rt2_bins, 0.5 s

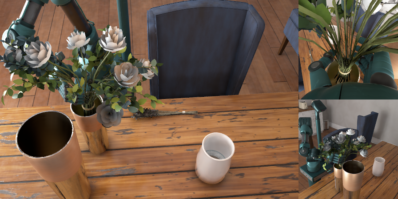R 474 34 402, 57 77 -28, 82 -57 12, 48, tips 0 -43 144, 35 31 146, 12 25 146, -12 21 146, -35 21 146. Camera 1172 223 1197, -63 4 -78, 7 100 -1

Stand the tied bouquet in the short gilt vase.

0 126 127 100 130 127 133 188 128 128 128 128 128 128 128 128 128 128 128 128 128 128 128
